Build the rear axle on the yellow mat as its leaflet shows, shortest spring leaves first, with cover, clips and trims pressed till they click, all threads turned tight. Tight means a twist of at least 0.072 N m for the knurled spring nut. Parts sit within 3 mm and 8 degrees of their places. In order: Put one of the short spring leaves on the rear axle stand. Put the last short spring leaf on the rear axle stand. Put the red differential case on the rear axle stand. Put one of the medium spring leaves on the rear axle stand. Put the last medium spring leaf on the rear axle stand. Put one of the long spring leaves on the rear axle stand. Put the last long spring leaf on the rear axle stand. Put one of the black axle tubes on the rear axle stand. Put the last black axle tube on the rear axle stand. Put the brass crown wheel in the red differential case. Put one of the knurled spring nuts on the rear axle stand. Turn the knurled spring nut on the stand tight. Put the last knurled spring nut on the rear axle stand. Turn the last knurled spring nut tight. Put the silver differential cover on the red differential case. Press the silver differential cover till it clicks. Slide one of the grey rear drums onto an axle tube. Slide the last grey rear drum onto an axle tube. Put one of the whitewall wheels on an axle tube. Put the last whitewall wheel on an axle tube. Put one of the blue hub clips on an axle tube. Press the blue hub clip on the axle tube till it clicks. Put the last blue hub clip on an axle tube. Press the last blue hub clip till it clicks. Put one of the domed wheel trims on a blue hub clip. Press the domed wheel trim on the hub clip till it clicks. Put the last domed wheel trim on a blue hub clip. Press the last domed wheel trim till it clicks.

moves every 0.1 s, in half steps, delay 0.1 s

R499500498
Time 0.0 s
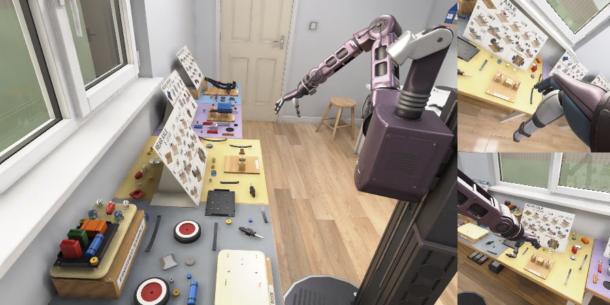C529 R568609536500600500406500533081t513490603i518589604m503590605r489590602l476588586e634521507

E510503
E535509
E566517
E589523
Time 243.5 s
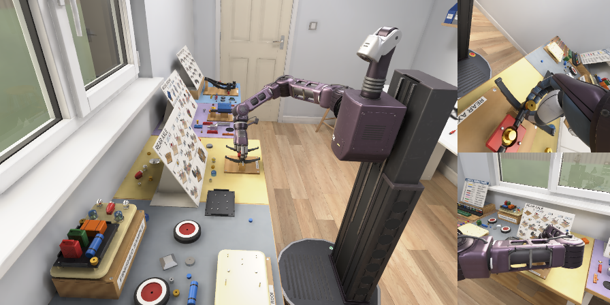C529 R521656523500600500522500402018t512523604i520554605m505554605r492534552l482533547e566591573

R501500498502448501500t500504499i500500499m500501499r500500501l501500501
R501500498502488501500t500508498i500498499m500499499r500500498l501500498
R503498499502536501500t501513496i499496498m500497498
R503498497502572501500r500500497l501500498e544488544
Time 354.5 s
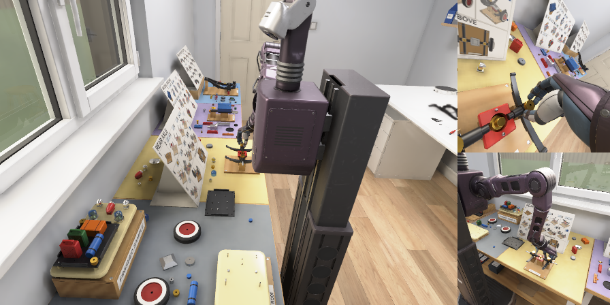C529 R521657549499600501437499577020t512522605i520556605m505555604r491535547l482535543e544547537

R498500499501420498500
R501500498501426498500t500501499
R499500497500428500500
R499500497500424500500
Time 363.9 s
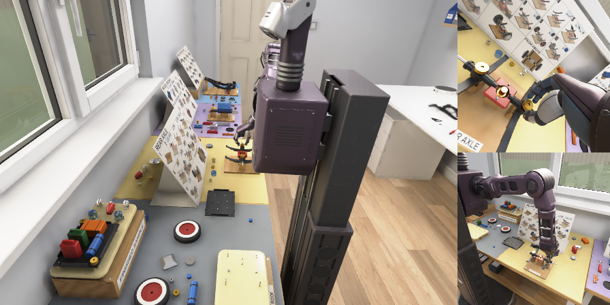C529 R521656550499600502401500488023t512521605i521557605m506557605r492534551l482533547e545549538

R500500496499402497500l500500502
R502500496501400498500r500500502
R502500496501400498500t500506500i500495500m500495500r500499503
R500500496499400497500
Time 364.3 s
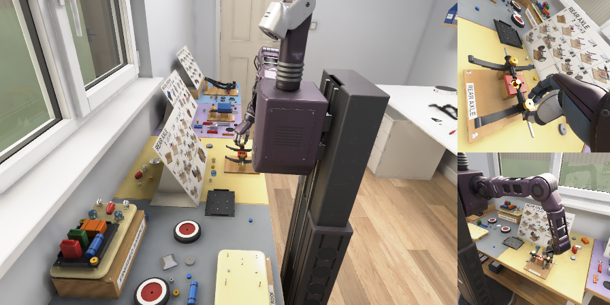C529 R521657549499600501433500426023t512522605i520558605m506557605r492534554l482533550e540554539

R499500497499406497500i500494500m500495500
R500498500501442498500t500501500m500495500
R500498500t501506498i500496499m500498499
Rt502515495i499491497m499494497r500500498l500500498
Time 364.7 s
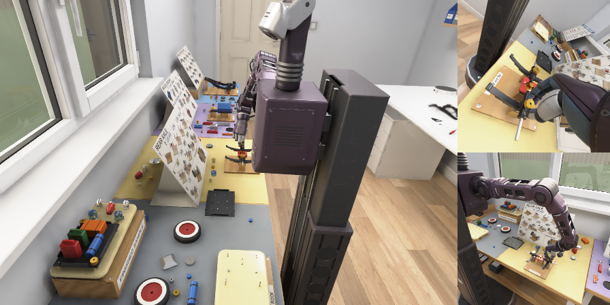C529 R521656549500600501479501402015t512526605i520555606m506552606r492533556l482533550e538557539

Rt503523490i498487495m499490494
Rt503524490i497486495m499489495r500500497l501500498
Ri497485495m500489495l501501498
R501498498500504500500r500500498
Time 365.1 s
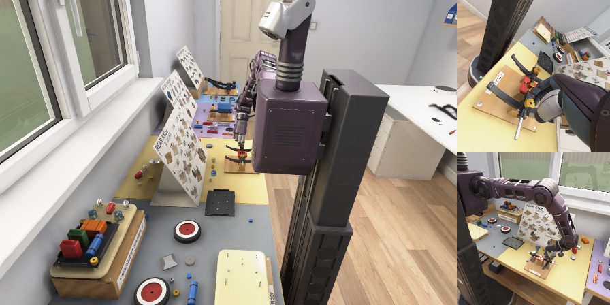C529 R521657549500600501479501402011t512529604i520554606m505551605r492533553l482533548e538557539

R501498498499524502500r500500498l500500498
R501498498499548502500r500500498l500500498
R501498498500560500500
R499498497502562501500r500500498l500500498
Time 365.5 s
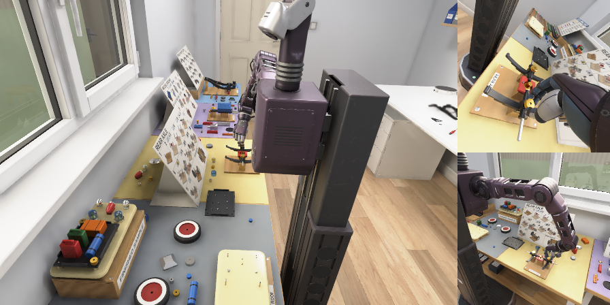C529 R521657549500600500457500410011t511528604i520553606m506551605r492533551l482534545e539556539

R499498497502560501500
R499498497500560500500
R498498499500560500500r499501498l500501499
R498498499500560500500
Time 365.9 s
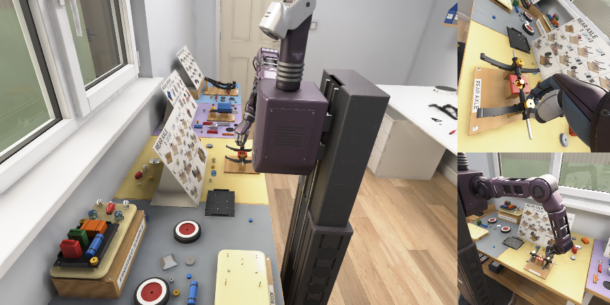C529 R521657549500600501422500437011t510528604i520553606m506551605r492533549l482534544e541552539

R498498499500560500500
R496498498501560503500
R496498498501560503500t507523490r500501499l500501499
R496498498500560500500
